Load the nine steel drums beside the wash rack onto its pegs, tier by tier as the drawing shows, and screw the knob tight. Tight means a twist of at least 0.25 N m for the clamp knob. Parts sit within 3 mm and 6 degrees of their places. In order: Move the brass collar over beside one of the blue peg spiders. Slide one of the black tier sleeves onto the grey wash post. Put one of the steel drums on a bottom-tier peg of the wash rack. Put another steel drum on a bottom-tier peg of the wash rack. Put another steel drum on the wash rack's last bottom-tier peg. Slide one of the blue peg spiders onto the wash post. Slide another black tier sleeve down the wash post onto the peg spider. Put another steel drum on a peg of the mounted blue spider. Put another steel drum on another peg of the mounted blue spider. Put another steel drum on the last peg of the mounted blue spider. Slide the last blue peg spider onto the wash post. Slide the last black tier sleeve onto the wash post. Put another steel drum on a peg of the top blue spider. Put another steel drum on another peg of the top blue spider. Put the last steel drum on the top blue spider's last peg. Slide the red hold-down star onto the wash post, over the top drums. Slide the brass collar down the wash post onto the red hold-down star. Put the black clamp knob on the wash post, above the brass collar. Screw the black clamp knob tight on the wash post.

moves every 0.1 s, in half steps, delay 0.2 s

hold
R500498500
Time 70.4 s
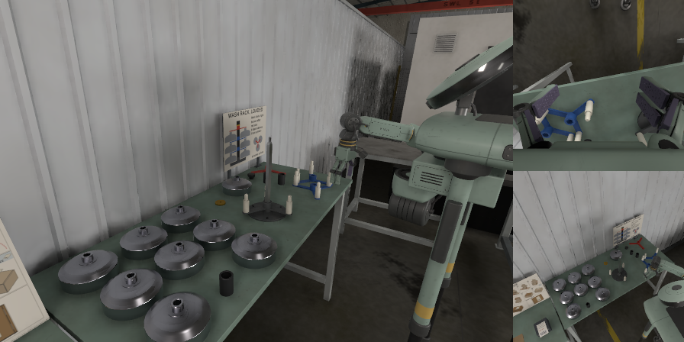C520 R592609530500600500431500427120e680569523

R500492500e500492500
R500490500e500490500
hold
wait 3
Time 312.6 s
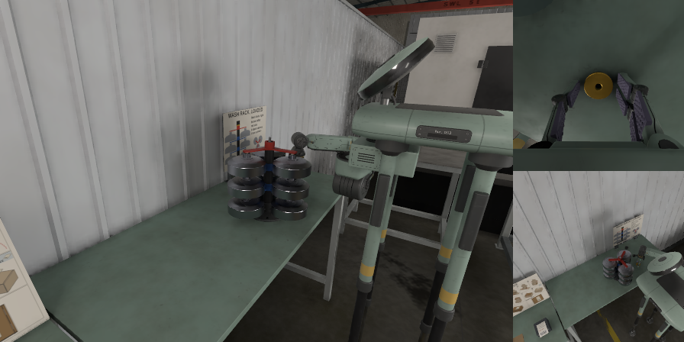C520 R548639575495600499477500597062e641587576

hold
hold
hold
hold
R500498500
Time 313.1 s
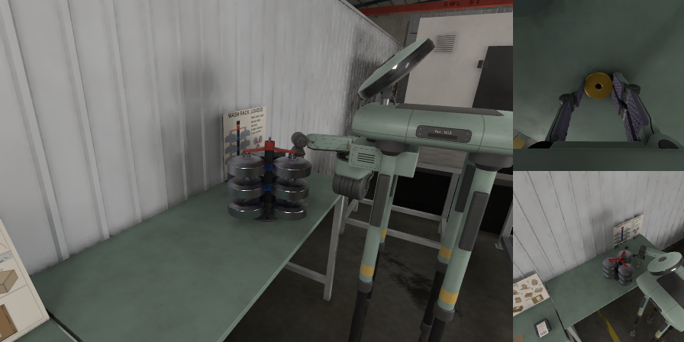C520 R547639575495600499476500597047e641587576

R500486500
R501466497
R500434490501496504500
R499404484498492508500
R499386474498488511500
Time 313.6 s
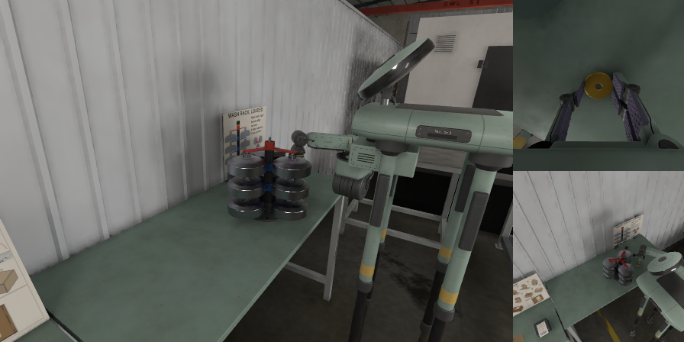C520 R547637575495600499476500597046e641585575

R498378465497486514500
R499372460496484515500
R499374460496482515500
R496374459496482515500
R495370457496482515500
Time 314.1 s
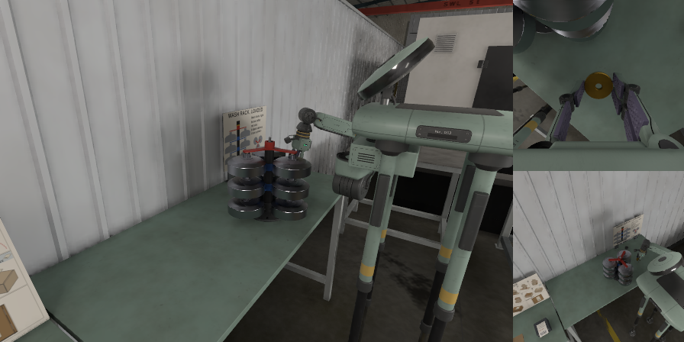C520 R547609569485599497468498595046e642577572

R496368455496482515500
R493372450493482514500e472450495
R484382441492480513500
R475396430492480510500e429466524
R461426418493480504500e397480543
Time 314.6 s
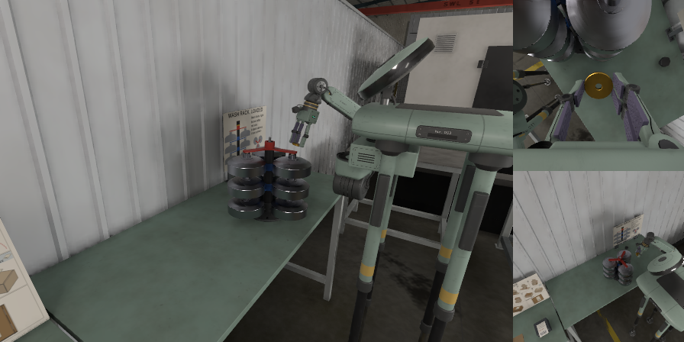C520 R547572556471595489452495587046e637566571

R445462412494480499500e387482540
R425486425497482495500e389472524
R412496441501484494500e390468512
R411500461504486495500
R422502473504492495500
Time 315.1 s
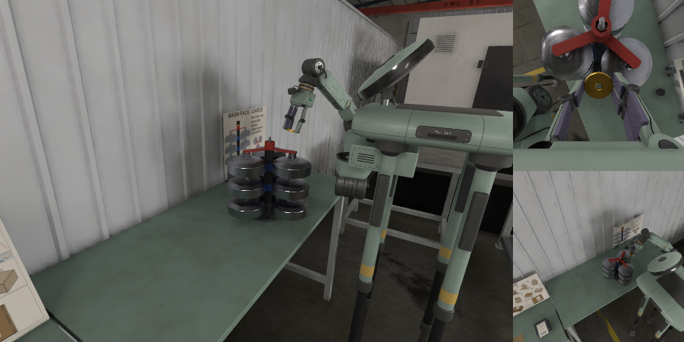C520 R537556537471594481438497579046e613558577

R440502468502496496500
R455504458505498497500
R470504460510500491500e449470479
R482502469512500485500e433480483
R489500483508500490500e448494491
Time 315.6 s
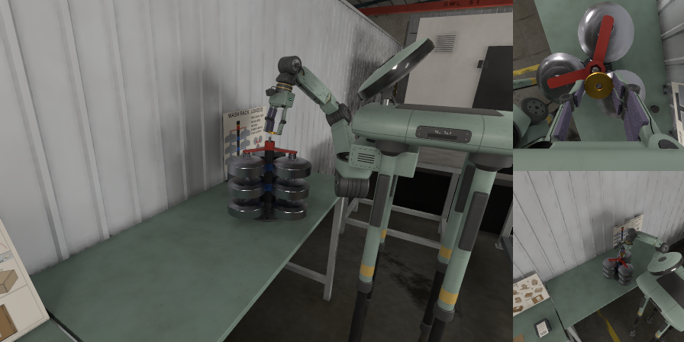C520 R516556525479596482431499573046e593549575

Re477500498
R500500500500500500500
hold
hold
hold
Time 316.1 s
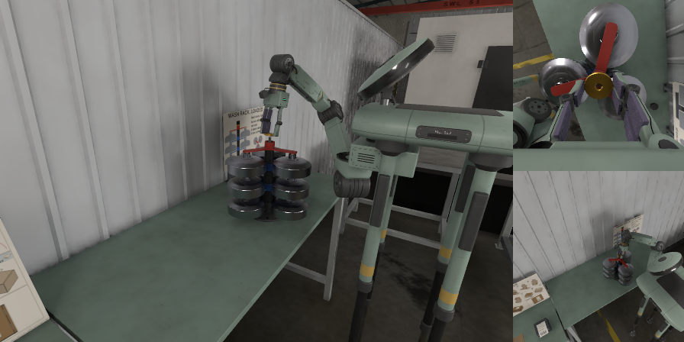C520 R514556521486598487431500573046e583546572

hold
hold
hold
R499500503
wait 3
R501506497501500497500
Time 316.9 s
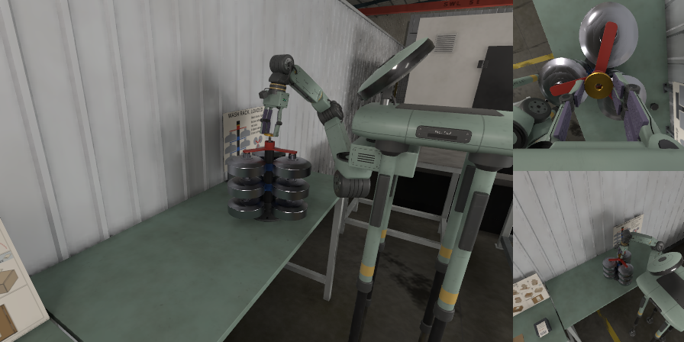C520 R513557521486598487431500572046e583547573

R501512497502500496500
R501518497504500495500
R499520498506500494500
R499518498506500494500
R500514500506500494500e488502501
R500508500
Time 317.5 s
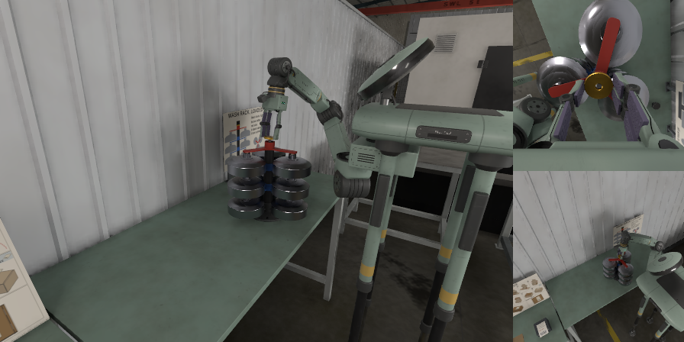C520 R513560521490599490431500572046e582546572

hold
hold
R500500500500500500516
hold
hold
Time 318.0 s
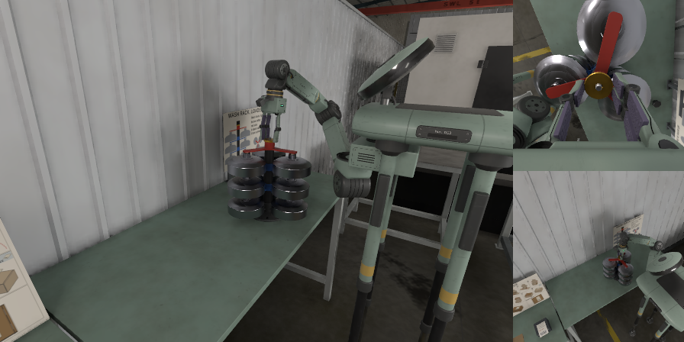C520 R513562521493599492431501573046e580546572

hold
hold
hold
R500498500499500503500
R500486500492500510500
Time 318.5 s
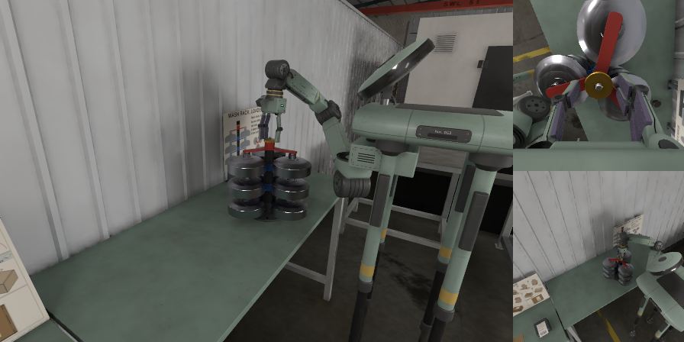C520 R513562521493599492431501573063e580546572

R498472501484500516495
R497456509483500518500
R492450524486500519500
R489466558491502516500
R484488591498502511500
